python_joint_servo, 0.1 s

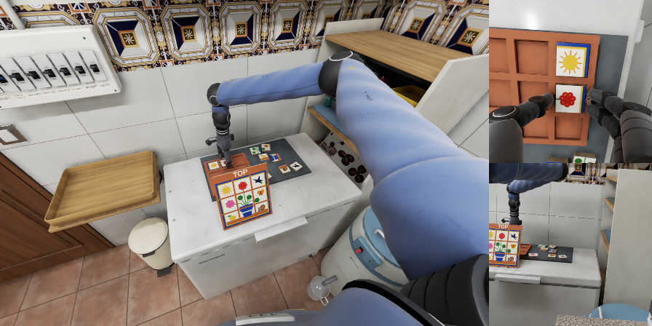R joints 91 24 -110 82 -71 3 144, 857 -112 51, 0 -1 -100, 100 8 0, 60, tips 0 -42 177, 15 40 178, -15 40 178. Torso joints 794. Base. Camera 137 -25 761, 68 -18 -72, -25 -97 0
arm.servo_j([1.591, 0.411, -1.911, 1.436, -1.246, 0.049, 2.519])
arm.gripper.move(0.060)
arm.move_thumb(0.000, -0.042, 0.177)
arm.move_index(0.015, 0.040, 0.178)
arm.move_middle(-0.015, 0.040, 0.178)
torso.move(0.794)
base.move(0.000, 0.000, 0.000)

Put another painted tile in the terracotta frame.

arm.servo_j([1.593, 0.413, -1.910, 1.437, -1.249, 0.052, 2.518])
